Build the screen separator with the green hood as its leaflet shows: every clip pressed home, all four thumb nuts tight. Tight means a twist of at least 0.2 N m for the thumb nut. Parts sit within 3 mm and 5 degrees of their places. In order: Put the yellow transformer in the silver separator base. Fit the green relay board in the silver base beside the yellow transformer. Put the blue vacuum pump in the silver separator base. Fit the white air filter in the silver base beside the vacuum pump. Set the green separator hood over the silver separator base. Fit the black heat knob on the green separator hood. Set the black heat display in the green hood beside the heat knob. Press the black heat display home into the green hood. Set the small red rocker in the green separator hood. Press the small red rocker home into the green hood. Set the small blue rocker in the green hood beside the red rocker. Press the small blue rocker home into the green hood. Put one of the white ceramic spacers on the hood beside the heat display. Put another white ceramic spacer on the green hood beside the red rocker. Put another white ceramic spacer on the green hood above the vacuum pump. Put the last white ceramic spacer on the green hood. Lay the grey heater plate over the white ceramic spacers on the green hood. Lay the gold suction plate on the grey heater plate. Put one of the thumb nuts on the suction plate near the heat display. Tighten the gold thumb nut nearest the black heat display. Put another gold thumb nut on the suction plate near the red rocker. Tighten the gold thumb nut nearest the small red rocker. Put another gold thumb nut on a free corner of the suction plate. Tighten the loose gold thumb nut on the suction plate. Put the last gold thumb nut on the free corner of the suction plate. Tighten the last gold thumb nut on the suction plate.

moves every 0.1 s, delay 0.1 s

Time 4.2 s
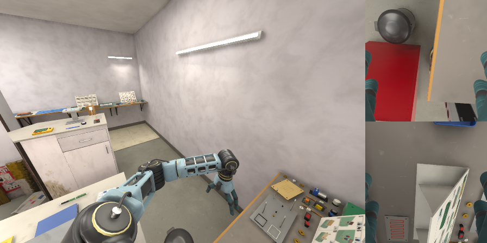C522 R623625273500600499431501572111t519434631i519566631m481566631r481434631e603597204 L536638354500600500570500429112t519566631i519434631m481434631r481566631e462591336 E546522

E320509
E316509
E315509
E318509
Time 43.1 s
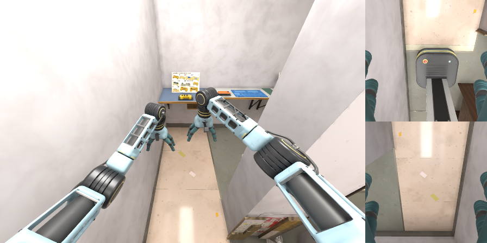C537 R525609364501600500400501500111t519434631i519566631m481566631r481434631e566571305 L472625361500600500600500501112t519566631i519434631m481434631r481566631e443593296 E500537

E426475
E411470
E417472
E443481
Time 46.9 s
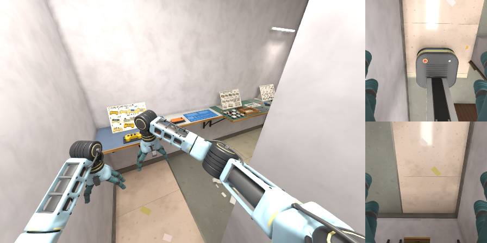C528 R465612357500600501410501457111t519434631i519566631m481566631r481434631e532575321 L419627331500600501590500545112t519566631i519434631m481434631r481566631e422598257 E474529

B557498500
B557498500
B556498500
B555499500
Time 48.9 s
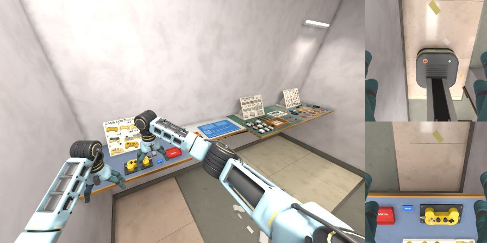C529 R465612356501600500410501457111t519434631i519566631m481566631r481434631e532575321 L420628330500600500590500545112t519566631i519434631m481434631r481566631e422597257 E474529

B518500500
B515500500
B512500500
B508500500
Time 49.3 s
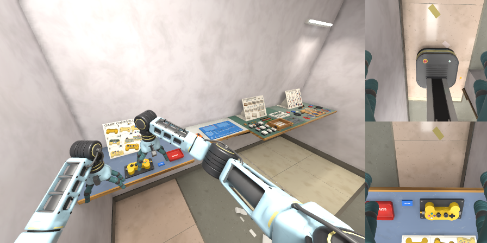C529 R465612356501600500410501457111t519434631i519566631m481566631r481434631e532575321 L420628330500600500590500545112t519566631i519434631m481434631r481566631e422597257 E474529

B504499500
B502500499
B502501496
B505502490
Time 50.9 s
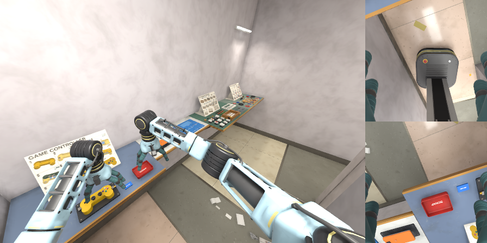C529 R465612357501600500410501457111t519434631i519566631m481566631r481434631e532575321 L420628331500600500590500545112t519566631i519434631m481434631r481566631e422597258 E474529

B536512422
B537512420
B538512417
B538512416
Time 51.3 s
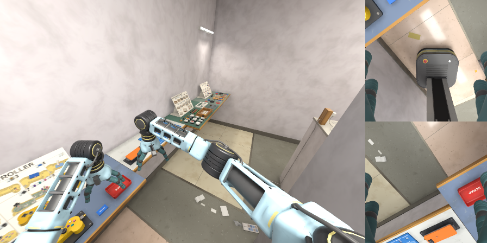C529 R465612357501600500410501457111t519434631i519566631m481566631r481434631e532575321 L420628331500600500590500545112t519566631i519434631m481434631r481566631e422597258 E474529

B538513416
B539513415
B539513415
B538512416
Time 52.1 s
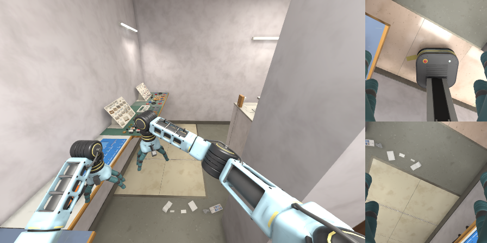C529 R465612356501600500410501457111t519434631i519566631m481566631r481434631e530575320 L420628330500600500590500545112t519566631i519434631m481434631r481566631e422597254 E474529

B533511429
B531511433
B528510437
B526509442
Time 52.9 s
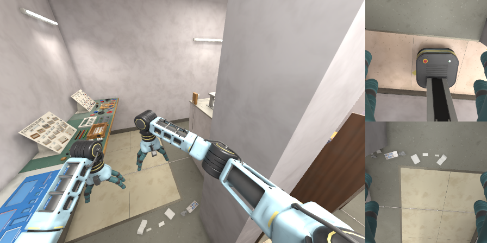C529 R465612356501600500410501457111t519434631i519566631m481566631r481434631e532575321 L420628330500600500590500545112t519566631i519434631m481434631r481566631e422597258 E474529

B513505471
B511504477
B508503484
B504502490
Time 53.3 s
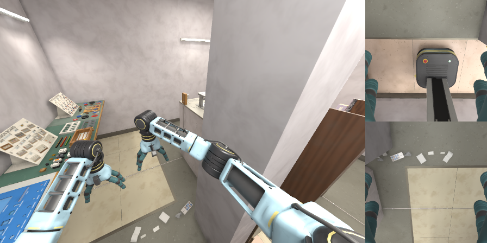C529 R465612356501600500410501457111t519434631i519566631m481566631r481434631e532575321 L420628330500600500590500545112t519566631i519434631m481434631r481566631e422597258 E474529

hold
hold
hold
hold
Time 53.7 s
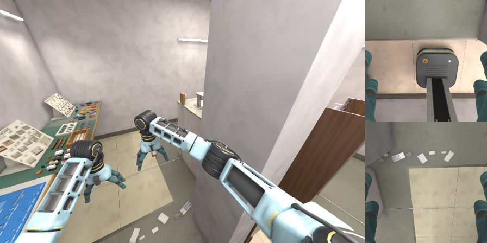C529 R465612356501600500410501457111t519434631i519566631m481566631r481434631e531575321 L419628331500600500590500545112t519566631i519434631m481434631r481566631e422597258 E474529

hold
hold
B501500500
B503500500
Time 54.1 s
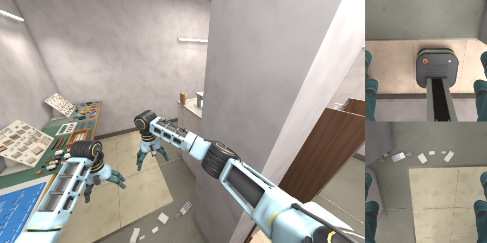C529 R465612356501600500410501457111t519434631i519566631m481566631r481434631e531575321 L419628331500600500590500545112t519566631i519434631m481434631r481566631e422597258 E474529

B506500500
B509500500
B512500500
B515500500
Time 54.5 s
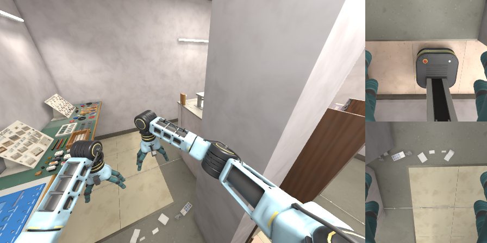C529 R465612357501600500410501457111t519434631i519566631m481566631r481434631e531575322 L419628331500600500590500545112t519566631i519434631m481434631r481566631e421597259 E474529

B518500500
B521500500
B524500500
B526500500
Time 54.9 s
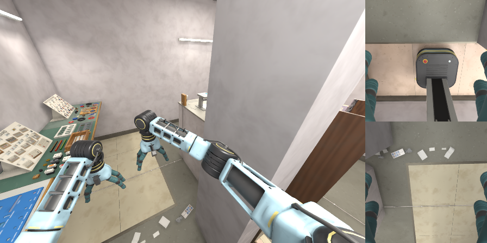C529 R465612357501600500410501457111t519434631i519566631m481566631r481434631e532575320 L419628331500600500590500545112t519566631i519434631m481434631r481566631e422597257 E474529

B528499500
B531499500
B534500500
B536500500
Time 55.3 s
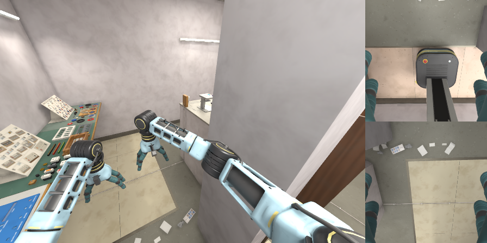C529 R465612357501600500410501457111t519434631i519566631m481566631r481434631e532575320 L419628331500600500590500545112t519566631i519434631m481434631r481566631e422597257 E474529

B538500500
B541500500
B545500500
B545499500
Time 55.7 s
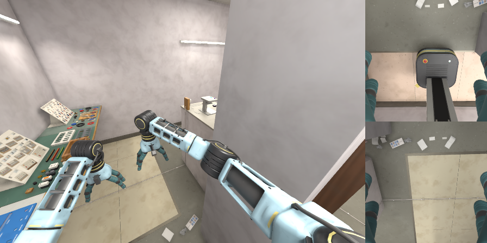C528 R463611361500600501410501457111t519434631i519566631m481566631r481434631e526575329 L417626335499600501590500545112t519566631i519434631m481434631r481566631e418596267 E474529

B546500500
B547500500
B548499500
B549499500
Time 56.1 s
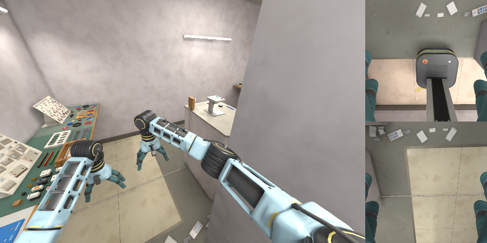C529 R466613356501600499410501457111t519434631i519566631m481566631r481434631e533574318 L420628330500600500590500545112t519566631i519434631m481434631r481566631e423597255 E474529

B550500500
B551500500
B553500501
B555500501
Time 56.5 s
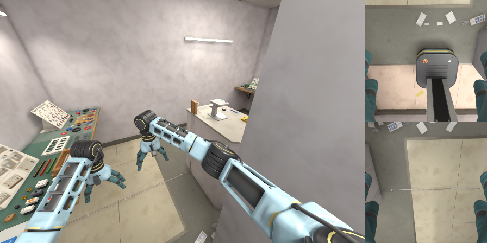C529 R465612357501600500410501456111t519434631i519566631m481566631r481434631e531575322 L419628331500600500590500545112t519566631i519434631m481434631r481566631e421597259 E474529

B555500500
B555499500
B555499500
B558499500
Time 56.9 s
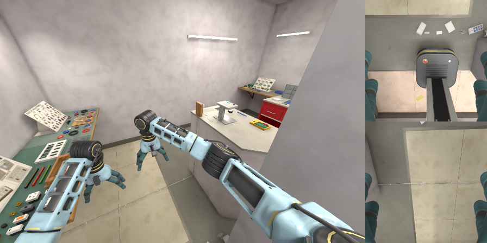C529 R466613354501600500410501457111t519434631i519566631m481566631r481434631e534575317 L421628328500600500590500545112t519566631i519434631m481434631r481566631e423598253 E474529

B556500500
B554500500
B553500500
B554499500
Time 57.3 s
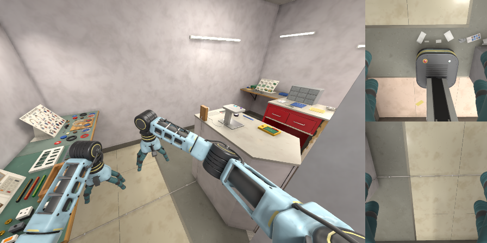C529 R465611356500600501410501457111t519434631i519566631m481566631r481434631e533575321 L420627330500600501590500545112t519566631i519434631m481434631r481566631e422598257 E474529

B554499500
B553500500
B552500500
B550500500
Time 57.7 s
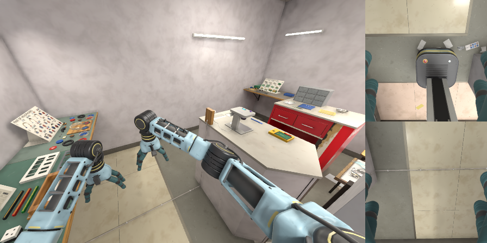C529 R465613356501600500410501457111t519434631i519566631m481566631r481434631e533574317 L420628330500600500590500545112t519566631i519434631m481434631r481566631e423597254 E474529

B549500500
B548500500
B546499500
B544499500
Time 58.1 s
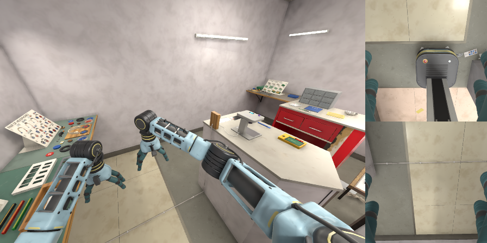C529 R465612357501600500410501457111t519434631i519566631m481566631r481434631e531575321 L419628331500600500590500545112t519566631i519434631m481434631r481566631e422597258 E474529

B543500500
B541500500
B539500500
B537500500
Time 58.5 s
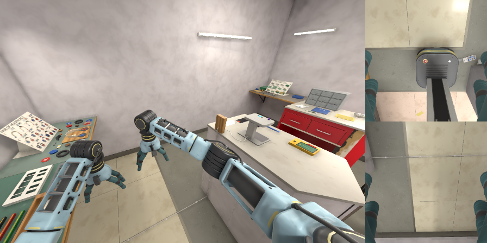C529 R465612357501600500410500457111t519434631i519566631m481566631r481434631e530575322 L419628331500600500590500545112t519566631i519434631m481434631r481566631e421597259 E474529

B537500500
B533500501
B530500500
B527499500
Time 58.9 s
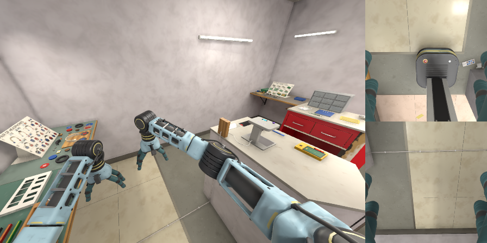C528 R464613360501600500410501457111t519434631i519566631m481566631r481434631e528574323 L418628334500600500589500545112t519566631i519434631m481434631r481566631e421596263 E474529

B523499500
B520500500
B517500500
B514500500
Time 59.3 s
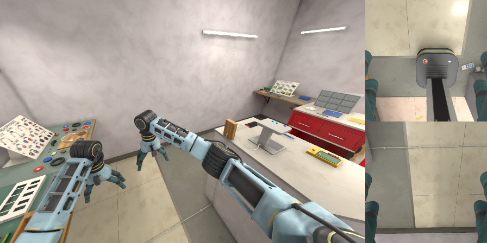C529 R465612356500600500410500457111t519434631i519566631m481566631r481434631e532575321 L420627330500600501590500545112t519566631i519434631m481434631r481566631e421598257 E474529

B512500500
B510500500
B508500500
B505500500
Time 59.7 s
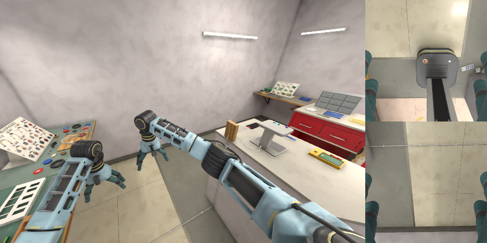C529 R465613356501600500410501457111t519434631i519566631m481566631r481434631e532574320 L420628330500600500590500545112t519566631i519434631m481434631r481566631e422597257 E474529

hold
B502500500
B505500500
B508499500
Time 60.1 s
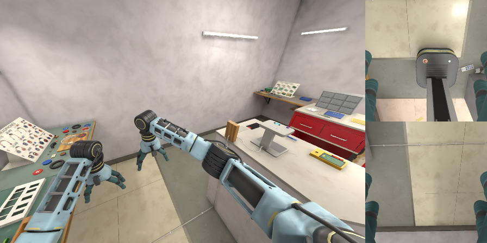C529 R465612357500600500410501457111t519434631i519566631m481566631r481434631e531575322 L419627331500600501590500545112t519566631i519434631m481434631r481566631e421597259 E474529

B511499500
B514499499
B517499499
B520498499
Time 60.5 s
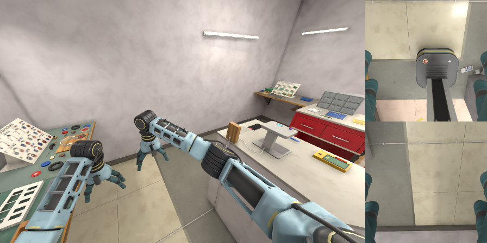C529 R465613357501600500410501457111t519434631i519566631m481566631r481434631e531574321 L419628331500600500590500545112t519566631i519434631m481434631r481566631e422597258 E474529

B523498499
B526498499
B528498499
B531497499
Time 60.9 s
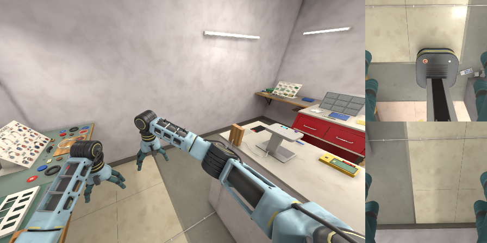C529 R465612357501600500410501457111t519434631i519566631m481566631r481434631e531575322 L419628331500600500590500545112t519566631i519434631m481434631r481566631e421597259 E474529

B534497499
B536497499
B538497499
B540497499
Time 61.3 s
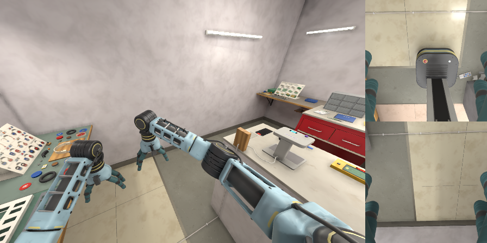C529 R465612357501600500410501457111t519434631i519566631m481566631r481434631e532575319 L419628331500600500590500545112t519566631i519434631m481434631r481566631e422597256 E474529

B543497498
B545496497
B549496498
B548497499
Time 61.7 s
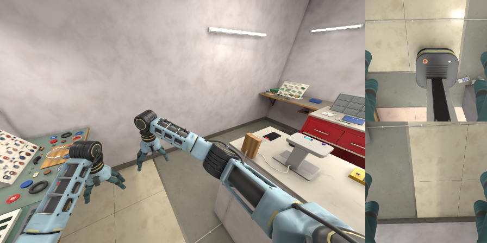C530 R467613353501600500410501457111t519434631i519566631m481566631r481434631e536575316 L421628327500600500590500545112t519566631i519434631m481434631r481566631e424598251 E474529

B548497499
R504498496 B549496498
B551495498
B552495498
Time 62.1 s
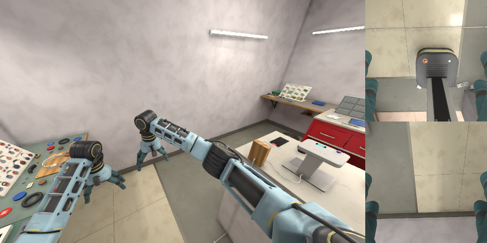C528 R465612357500600500410501457111t519434631i519566631m481566631r481434631e530575324 L419627331500600501590500545112t519566631i519434631m481434631r481566631e420597261 E474529

B554496498
B555496498
B554496498
B554496498
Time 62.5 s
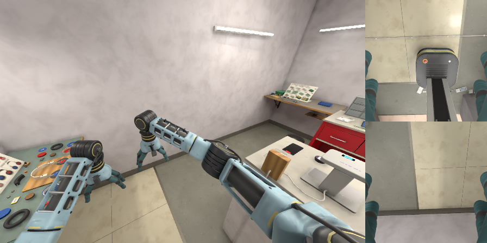C529 R466612356501600500410501457111t519434631i519566631m481566631r481434631e532575321 L420628330500600500590500545112t519566631i519434631m481434631r481566631e422597257 E474529

B555496498
B555495498
B554495498
B554496498
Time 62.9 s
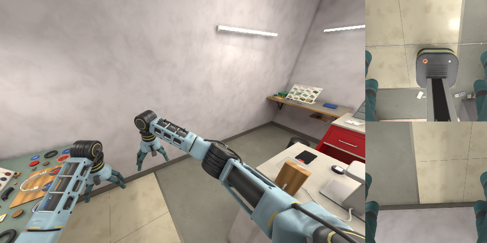C529 R465612357501600500410501457111t519434631i519566631m481566631r481434631e532575319 L419628331500600500590500545112t519566631i519434631m481434631r481566631e423597256 E474529

B554496498
B553496498
B559497491
B563502492
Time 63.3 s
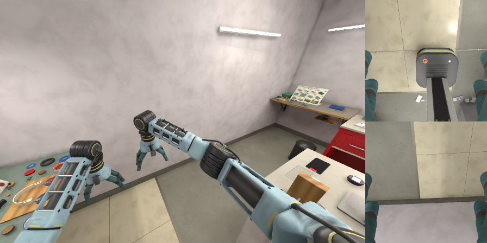C527 R462610361499600502410500457111t519434631i519566631m481566631r481434631e521576330 L415625336499600502590500544112t519566631i519434631m481434631r481566631e414598266 E474529

B555499501
R490521538 B551497503
R513501507 L505502494 B549496502
R519478469 L522478471 B543494499
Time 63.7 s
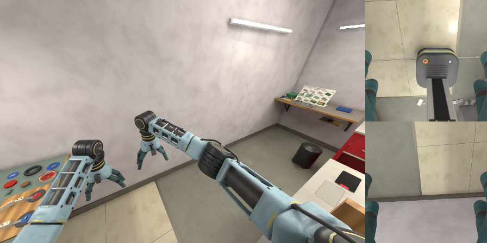C531 R467616354503600497410501457111t519434631i519566631m481566631r481434631e539573309 L422632327502600497589500545112t519566631i519434631m481434631r481566631e429596246 E474529

R525480461 L523479463 B537493499
L514488474 B534493501
B534494502
B536496499
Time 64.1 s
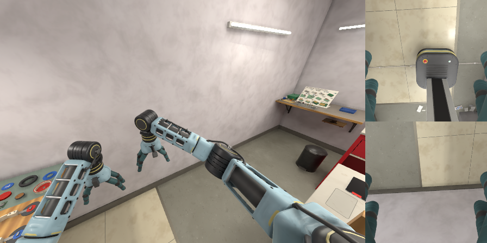C528 R464610357499600502410500456111t519434631i519566631m481566631r481434631e528576328 L419625332499600503590500544112t519566631i519434631m481434631r481566631e417598264 E474529

B536497498
B535498498
B531499497
B527499498
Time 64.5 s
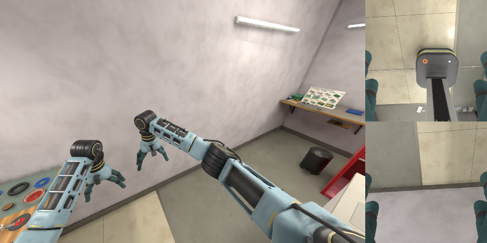C529 R466613355501600499410501457111t519434631i519566631m481566631r481434631e534574317 L420628329500600499590500544112t519566631i519434631m481434631r481566631e423597254 E474529

B524498497
B523498496
B522499498
B519500503
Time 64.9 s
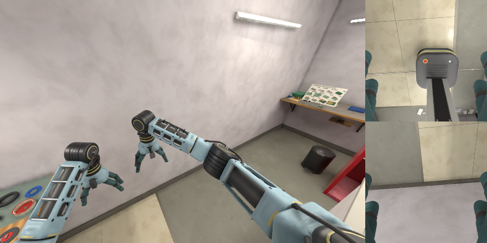C530 R466613349501600499410501457111t519434631i519566631m481566631r481434631e535576310 L419630322500600497589501545112t519566631i519434631m481434631r481566631e421600243 E474529

R505494483 L508490487 B513500503
R508485476 L523475492 B507499501
R502479472505488507500 L530466501509505503500e499477517 B502498500
R490480476505484508500 L526469512509506503500
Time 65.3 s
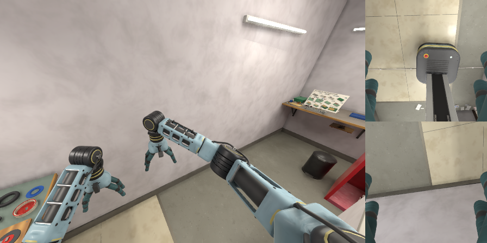C529 R477614356505600497407503464111t519434631i519566631m481566631r481434631e548578321 L426629325501600498589500546112t519566631i519434631m481434631r481566631e430601253 E474529

R481486484505485507500 L513485515e490480510 B497498499
R481492488503490504500 L499502509501501500500 B500499497
R488496489 L494508499499499499500 B505500492
R497496489501498501500 L497506493498498499500e499490506 B509502487
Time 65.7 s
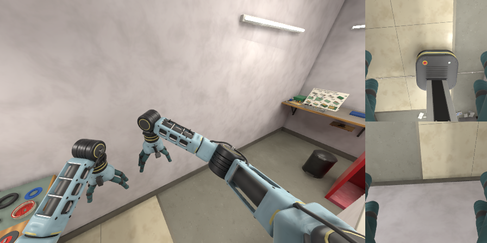C530 R471612351501600501411501455111t519434631i519566631m481566631r481434631e544577318 L426626327500600502590499543112t519566631i519434631m481434631r481566631e427598251 E474529

R502496491 L501504494 B513502483
R502498496 L503504499 B516502480
R501502503499499501500 B519501476
R500507509498502500500 L497504506499500500500e502494506 B522501473
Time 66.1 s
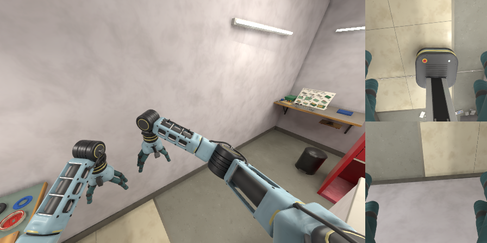C529 R468610353499600502412500453111t519434631i519566631m481566631r481434631e539577322 L424627329500600501590500544112t519566631i519434631m481434631r481566631e424598256 E474529

R498508509498504499500 B525501471
R497506506499503498500 B529502468
R497504504 L493502500 B532502465
R499502503 B534502463
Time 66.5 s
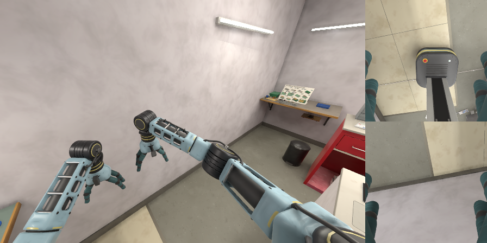C529 R465612356500600500410500456111t519434631i519566631m481566631r481434631e530575321 L419627331500600500590500545112t519566631i519434631m481434631r481566631e421597256 E474529

R502501503 L501500501 B536501460
B538501456
B539501453
L502500500 B541500451
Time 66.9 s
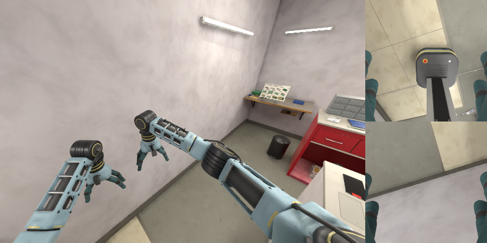C529 R466612357501600500410501456111t519434631i519566631m481566631r481434631e531575321 L420628331500600500590500545112t519566631i519434631m481434631r481566631e422597256 E474529

B543499449
B545500447
B546501446
B547501444
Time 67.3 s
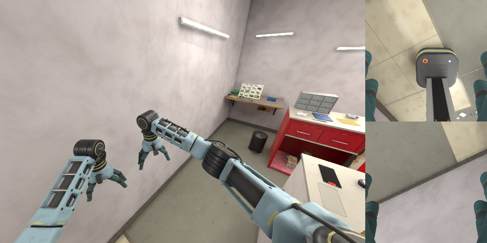C528 R467613359501600500410501456111t519434631i519566631m481566631r481434631e533575324 L421628333500600500590500545112t519566631i519434631m481434631r481566631e423596262 E474529

B548501443
B549502442
B549502441
R499498496 B550501441
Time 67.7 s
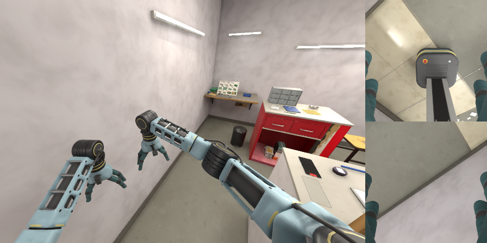C529 R466613357501600499410500456111t519434631i519566631m481566631r481434631e531575319 L420628331500600500590500544112t519566631i519434631m481434631r481566631e422596254 E474529

B551501441
B551501440
B551500439
B550500440
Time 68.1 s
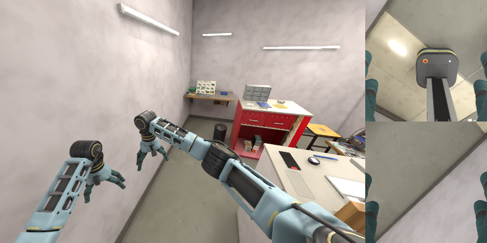C529 R465612357501600500410501456111t519434631i519566631m481566631r481434631e531575320 L420628331500600500590500545112t519566631i519434631m481434631r481566631e422597254 E474529

B550500441
B550500440
B550500441
B548501444
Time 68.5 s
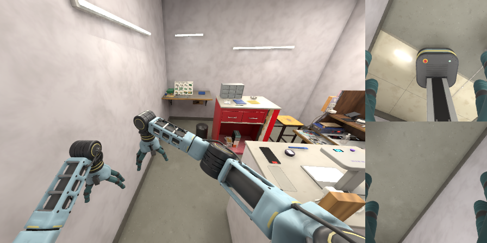C529 R463612357500600500410500456111t519434631i519566631m481566631r481434631e525574322 L417627331499600500590501544112t519566631i519434631m481434631r481566631e416597259 E474529

B546501447
B545501448
B543501448
B541501451
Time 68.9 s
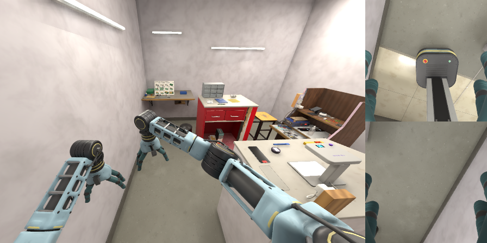C529 R467613356501600500410501456111t519434631i519566631m481566631r481434631e536575320 L421628330500600500590500545112t519566631i519434631m481434631r481566631e425597257 E474529

B540500454
B538501456
B535501458
B533501460
